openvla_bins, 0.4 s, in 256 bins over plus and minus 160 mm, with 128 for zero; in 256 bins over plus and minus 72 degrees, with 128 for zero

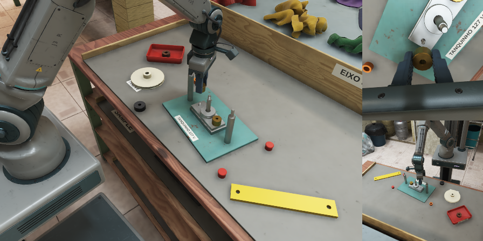R 64 -110 874, 0 70 71, -41 65 -64, 27. Base. Camera 661, 0 -71 -70

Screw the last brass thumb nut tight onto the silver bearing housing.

129 132 132 128 128 128 41 128 128 128
